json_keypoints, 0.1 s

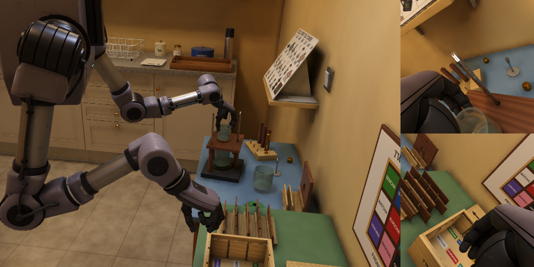R 346 -285 251, 2 -5 -100, 100 2 2, 24, tips 15 27 125, 22 66 125, 5 66 125, -11 40 66, -27 38 60. L 587 399 216, -3 -2 -100, -91 -41 4, 51, tips 16 -10 124, 23 -76 125, 5 -77 125, -12 -43 56, -28 -40 51. Base. Camera 192 -938 792, 19 90 -40, 98 -19 5
{"right": {"points": [342.9, -279.8, 371.2, 323.9, -285.9, 250.9, 367.7, -285.0, 251.9], "thumb": [15.3, 27.3, 124.6], "index": [22.2, 66.3, 125.3], "middle": [5.0, 66.0, 125.2], "ring": [-11.3, 40.1, 65.7], "little": [-27.1, 37.8, 59.9]}, "left": {"points": [590.9, 400.7, 336.3, 554.4, 384.3, 217.8, 619.3, 413.1, 215.1], "thumb": [15.9, -10.5, 124.4], "index": [23.1, -76.4, 125.3], "middle": [5.0, -76.7, 125.0], "ring": [-11.8, -42.6, 55.9], "little": [-27.8, -40.5, 50.7]}, "base": [0.0, 0.0, 0.000]}

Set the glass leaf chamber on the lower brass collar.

{"right": {"points": [342.9, -279.7, 371.1, 324.1, -285.8, 250.7, 367.5, -284.9, 251.8], "thumb": [15.4, 27.8, 124.1], "index": [22.1, 66.4, 125.3], "middle": [5.0, 66.7, 125.3], "ring": [-11.5, 40.4, 65.6], "little": [-27.2, 38.0, 59.4]}, "left": {"points": [591.0, 400.7, 336.3, 553.5, 383.9, 217.8, 620.1, 413.5, 215.0], "thumb": [16.5, -8.9, 124.3], "index": [23.2, -77.4, 125.3], "middle": [5.0, -77.8, 125.1], "ring": [-11.6, -42.7, 55.8], "little": [-27.6, -40.6, 50.8]}, "base": [0.0, 0.1, 0.000]}
